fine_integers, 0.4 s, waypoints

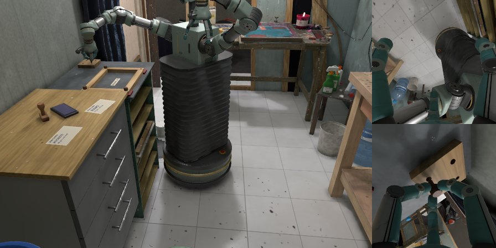R 573 -403 985, -13 -47 -88, -23 -84 48, 17, tips 0 -14 143, 16 6 145, -17 7 145. L 274 359 1210, 0 0 -100, 68 -74 0, 142, tips 0 82 147, 71 -41 147, -71 -41 147. Base. Camera 1270 1497 1599, -53 -68 -51, -78 62 -2
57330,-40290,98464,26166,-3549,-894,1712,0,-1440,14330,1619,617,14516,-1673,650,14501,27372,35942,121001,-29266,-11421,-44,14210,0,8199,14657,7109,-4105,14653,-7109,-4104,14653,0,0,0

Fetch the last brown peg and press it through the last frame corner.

57228,-40526,97322,26548,-3605,-770,196,0,-1434,14331,798,440,14204,-862,543,14186,27341,35863,121029,-29260,-11418,-41,14210,0,8201,14657,7110,-4105,14652,-7109,-4104,14653,3,3,2
